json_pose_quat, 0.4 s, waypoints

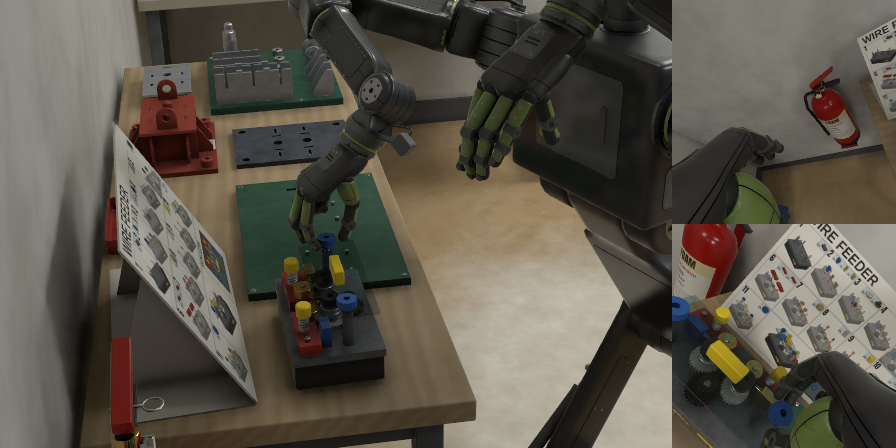R 408 -182 995, -1 -1 -100, 98 -19 0, 31, tips 15 24 124, 24 69 125, 7 70 125, -10 40 66, -21 39 60. L 403 211 1278, 0 0 -100, -100 0 0, 96, tips 15 12 123, 21 -106 124, 4 -106 125, -13 -107 122, -28 -104 102. Base. Camera 1109 1028 1766, -45 -76 -47, -85 53 -4
{"right": {"position": [0.408, -0.182, 0.995], "rotation": [0.003, 0.770, 0.638, -0.007], "gripper": 0.031, "thumb": [0.015, 0.024, 0.124], "index": [0.024, 0.069, 0.125], "middle": [0.007, 0.070, 0.125], "ring": [-0.010, 0.040, 0.066], "little": [-0.021, 0.039, 0.060]}, "left": {"position": [0.403, 0.211, 1.278], "rotation": [0.002, 0.708, -0.707, 0.000], "gripper": 0.096, "thumb": [0.015, 0.012, 0.123], "index": [0.021, -0.106, 0.124], "middle": [0.004, -0.106, 0.125], "ring": [-0.013, -0.107, 0.122], "little": [-0.028, -0.104, 0.102]}, "base": [0.000, 0.000, 0.000]}

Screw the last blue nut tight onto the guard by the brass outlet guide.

{"right": {"position": [0.407, -0.185, 0.994], "rotation": [0.005, 0.489, 0.872, -0.006], "gripper": 0.030, "ring": [-0.010, 0.040, 0.065]}, "left": {"position": [0.403, 0.210, 1.279]}}
